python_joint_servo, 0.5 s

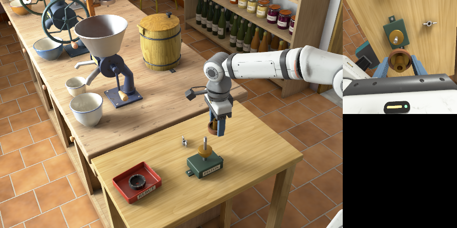R joints -7 17 94 0 69 -54, 565 65 168, -1 -1 -100, 88 -48 0, 54. Torso joints 428. Camera 14 772 946, 57 -53 -63, -70 -71 -4
arm.servo_j([-0.130, 0.294, 1.646, -0.008, 1.208, -0.941])
arm.gripper.move(0.054)
torso.move(0.428)

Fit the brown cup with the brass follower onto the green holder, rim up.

arm.servo_j([-0.199, 0.338, 1.588, -0.002, 1.218, -0.874])
arm.gripper.move(0.045)
